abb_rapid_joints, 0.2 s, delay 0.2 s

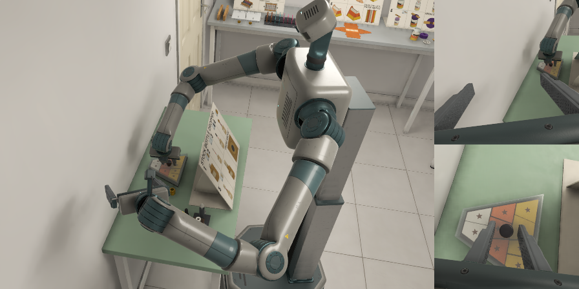R joints 65 19 -98 82 63 -98 -10, 571 -176 54, -8 -45 -89, -98 18 0, 44. L joints 45 51 -14 92 -75 82 -51, 669 324 459, 34 -81 -48, -94 -32 -12, 128. Torso joints 928. Base. Camera 522 1121 1350, -10 -73 -67, -99 9 5
T_ROB_R: MoveAbsJ [64.9,18.7,-97.7,82.2,62.6,-98.4,-10.2], vmax, fine, tool0;
T_ROB_R: g_MoveTo 43.5;
T_ROB_L: MoveAbsJ [45.4,50.7,-14.5,91.6,-75.0,81.6,-50.7], vmax, fine, tool0;
T_ROB_L: g_MoveTo 128.0;
Set_torso [927.8];
Set_base [0.0,0.0,0.0];

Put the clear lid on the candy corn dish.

T_ROB_R: MoveAbsJ [65.3,18.8,-97.5,82.6,62.9,-99.0,-10.1], vmax, fine, tool0;
T_ROB_R: g_MoveTo 59.5;
